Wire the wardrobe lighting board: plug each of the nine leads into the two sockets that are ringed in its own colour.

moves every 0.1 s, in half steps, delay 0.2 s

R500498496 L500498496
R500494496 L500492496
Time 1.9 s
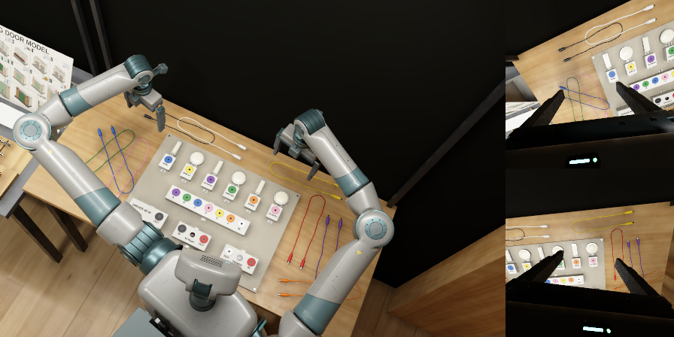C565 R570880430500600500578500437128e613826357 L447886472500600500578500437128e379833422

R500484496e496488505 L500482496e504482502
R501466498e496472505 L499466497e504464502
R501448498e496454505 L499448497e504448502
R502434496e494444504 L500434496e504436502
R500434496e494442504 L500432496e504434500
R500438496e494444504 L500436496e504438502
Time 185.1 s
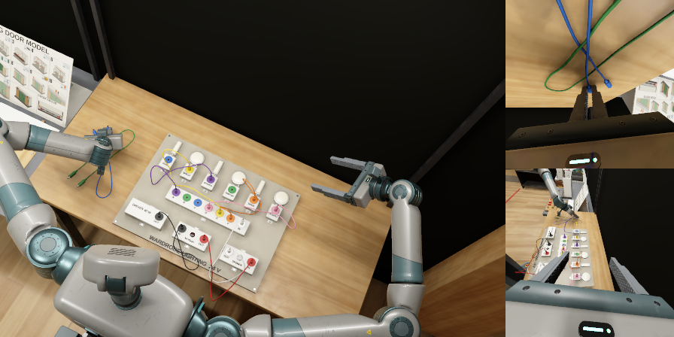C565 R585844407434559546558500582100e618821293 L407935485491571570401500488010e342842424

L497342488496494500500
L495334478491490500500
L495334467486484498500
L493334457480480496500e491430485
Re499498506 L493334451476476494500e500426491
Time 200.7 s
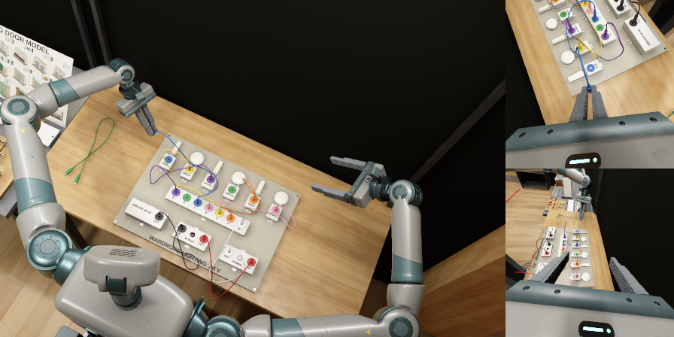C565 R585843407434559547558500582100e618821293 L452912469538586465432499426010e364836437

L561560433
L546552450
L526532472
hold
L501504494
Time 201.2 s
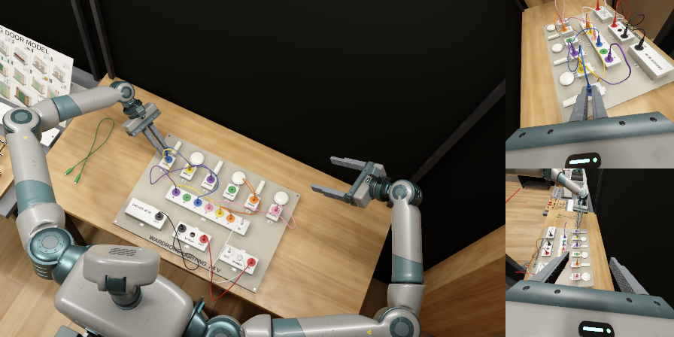C565 R585844407434559546558500582100e618820292 L463922456554571455436500423010e363849435

hold
hold
hold
L500508500
L500520500501500503500
L498528499
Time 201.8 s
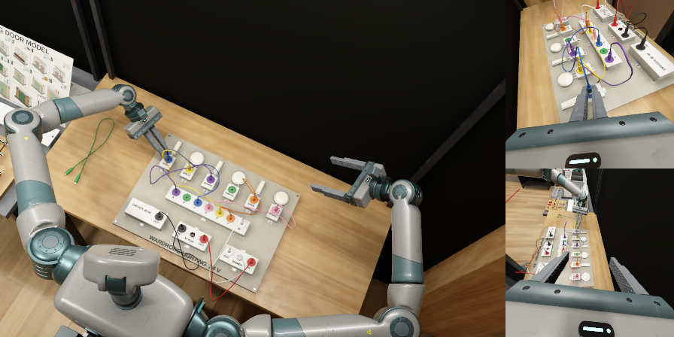C565 R585844407434559546558500582100e618820292 L464923455554571455436500423010e363850435

L498530499
L496528498502498501500
L496530498
L496526498
hold
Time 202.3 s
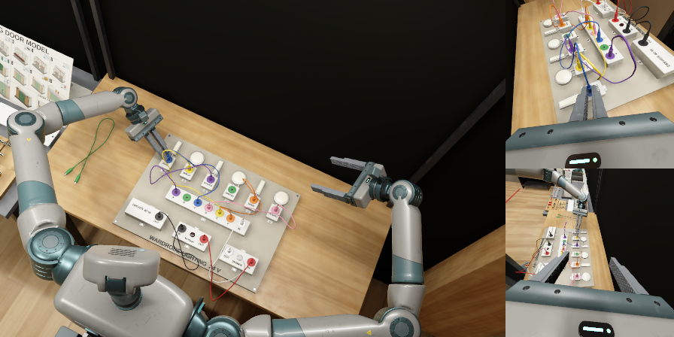C565 R585843407434559547558500582100e618820292 L464927455554571455436500423010e364853435

L496510498
L498500499
L498496499503500503500
hold
hold
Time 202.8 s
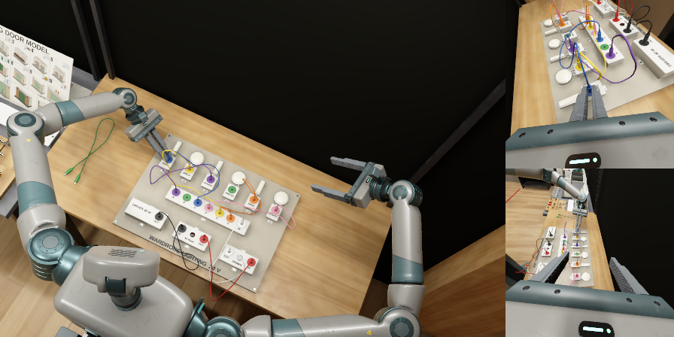C565 R585844407434559546558500582100e618820293 L464928455554571455436500423010e364853435

hold
hold
hold
L498496499500500500516
hold
hold
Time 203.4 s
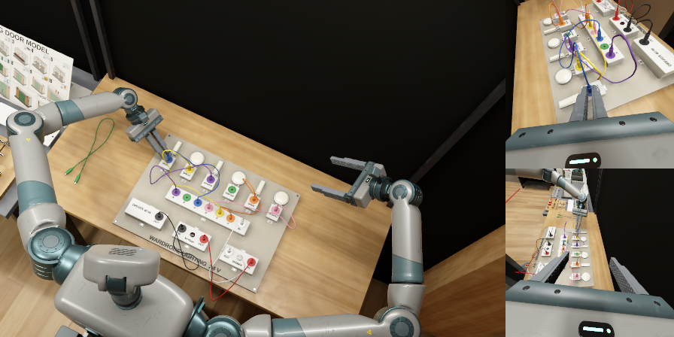C565 R585843407434559547558500582100e618820292 L464927455553572456436500423010e364853435

hold
L493492501e506492505
L483478510
L469456521502498501500
L453430532505492504500
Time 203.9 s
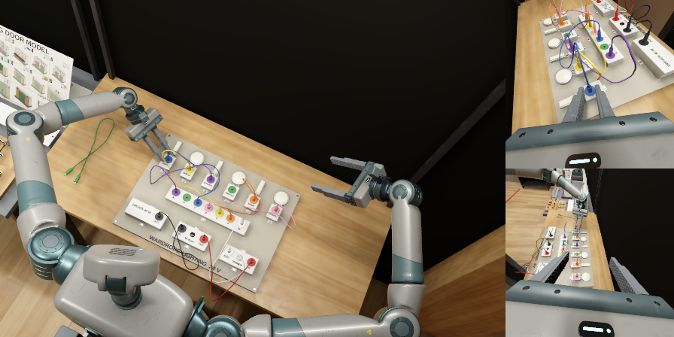C565 R585843407434559546558500582100e618820292 L464927455553572456436500423026e364852435

L441414529510478513500
L433408518516460527500
L429420503522446538510e414408462
Re500506509 L424442493523436547500e426412465
Re500510509 L421466487519432550500e448424470
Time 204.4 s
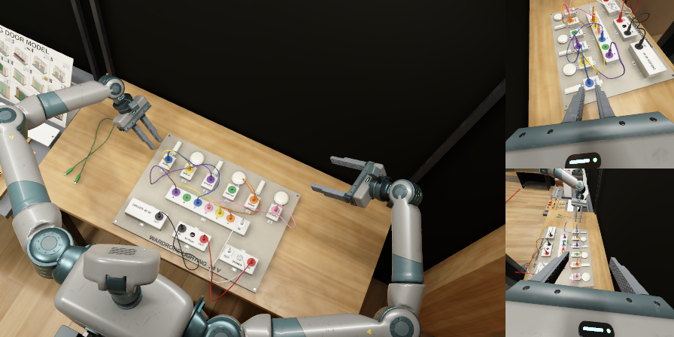C565 R585844407434559546557500582100e618820292 L454913460551579468448499415026e354843432

L418486483514430552500e471442481
L416494482509430554500e487450490
Re499496506 L411498478504430554500
L408500475497430556500e519468511
L408498470493430556500e531472518
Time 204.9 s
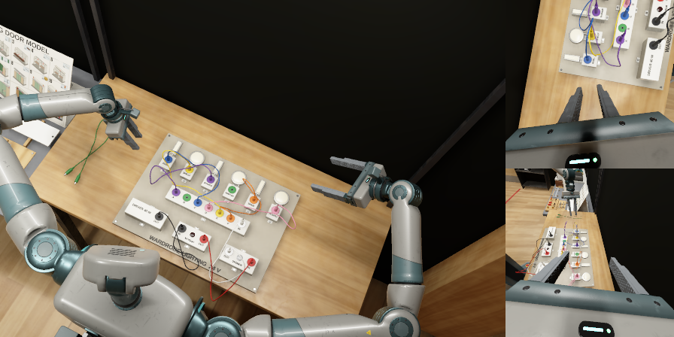C565 R585844407434559546558500582100e618822293 L436907457523597500498500400036e342826425

L408500466486430555500
L409498464480432555500
L410496462475432552500
L411496458469430550500
L413498455466430546500
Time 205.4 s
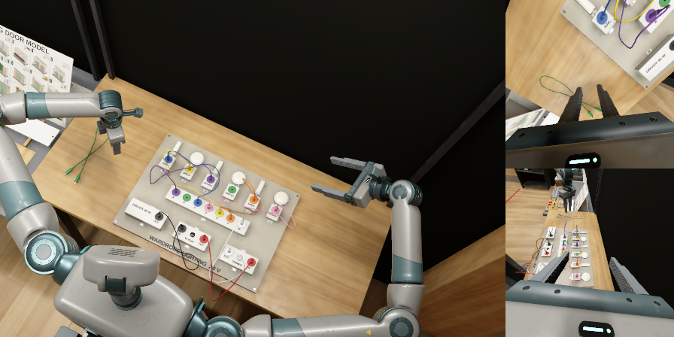C565 R585844407434559546558500582100e618821293 L419907452490599495542500409036e346822427

L415502451462430542500
L415512449459432539500e506516505
L412528448454432534500
L414550448457438529500
L416576452462446520500
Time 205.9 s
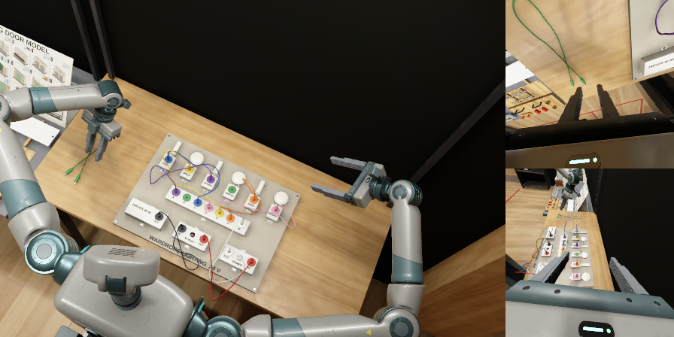C565 R585844407434559547558500582100e618821293 L401908443471587460580500440036e350823430

L430586460472462514500
L448578470483476508500
L469554482492488503500
L484528491
L495510496500498500500
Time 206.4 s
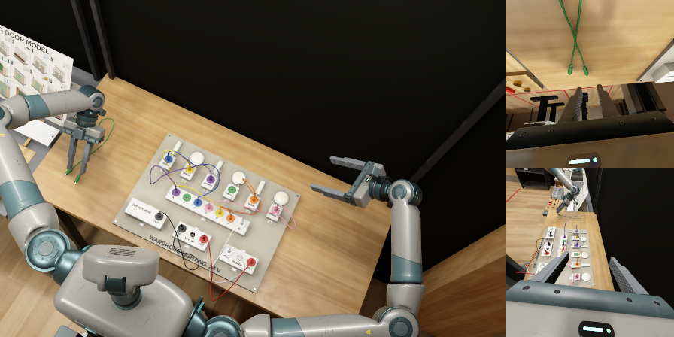C565 R584843407434559547558500582100e618822293 L387923435478571434595500468036e347833428

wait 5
L501498498
hold
hold
L501518498500500500489
L501538498e519516511
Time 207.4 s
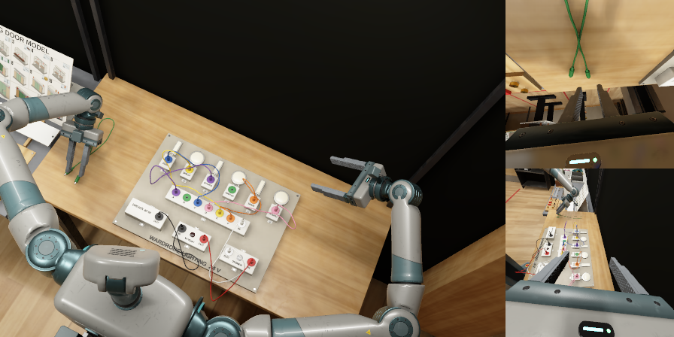C565 R585843407434559546558500582100e618822293 L386925434478571433595500470036e346835428

L499554497e525520513
L498558499
L498548499501500498500
L499536497
L499518497
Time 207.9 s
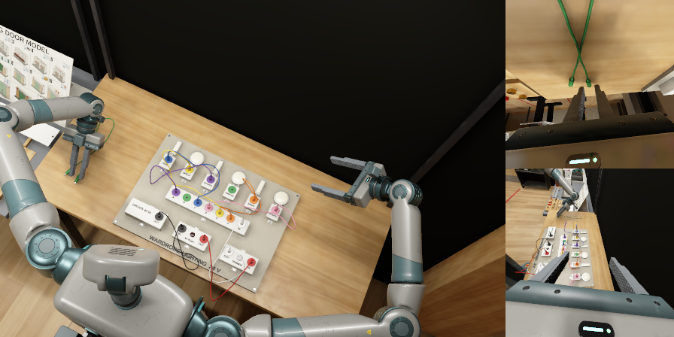C565 R585843407434559547558500582100e618821293 L386933434478570432595500470025e349838429

L499508497500500500475
hold
hold
hold
L501502498
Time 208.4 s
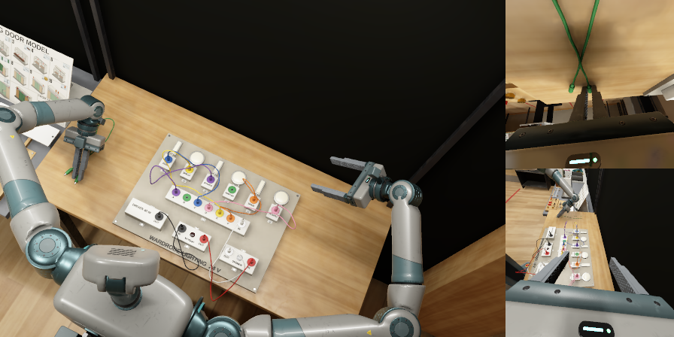C565 R585843407434559547558500582100e618821293 L386936434479570432595500470010e351840430

L501486498
L501462498503502499500
L508424497506510496500
L519392497511520496500e480442491
L535370496517534492500e486428492
L549362498522548490500
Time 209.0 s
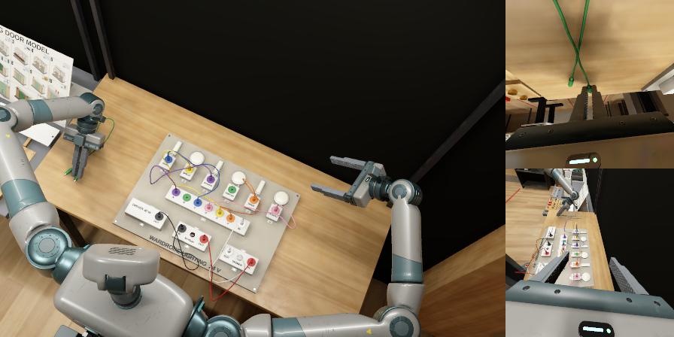C565 R585844407434559546558500582100e618821293 L386930434478572434595500467010e349837429

L563378497527560484500
L573400498529570480500
L579432496529574474500
L583454495526576470500
L584474494524576467500e522470510
